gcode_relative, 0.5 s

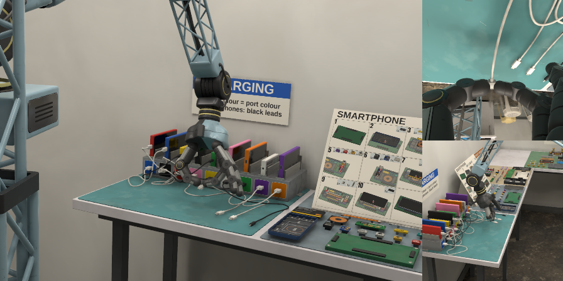R 557 -364 68, -38 1 -92, -19 -98 6, 5, tips 0 -16 158, 30 96 176, 0 12 160, -30 96 176. Camera -938 -542 495, 97 10 -20, 12 -99 5

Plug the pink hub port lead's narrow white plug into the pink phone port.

G91 G1 X24.1 Y-4.4 Z23.8 A-11.5 B-22.0 C32.1 S0.0
M100 (thumb) 0.0 7.1 -3.9
M100 (index) 0.0 -1.3 0.5
M100 (middle) 0.0 -10.0 -7.0
M100 (ring) 0.0 -1.2 0.5
